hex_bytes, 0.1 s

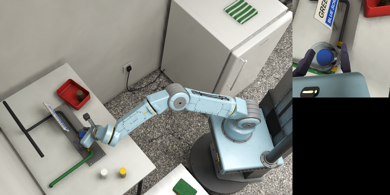R -215 1475 638, -68 62 40, 50 -2 87, 67. Base. Camera 1583, 4 87 49, 100 -5 0

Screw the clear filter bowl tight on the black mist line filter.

8177F282890180B72B10B800800800
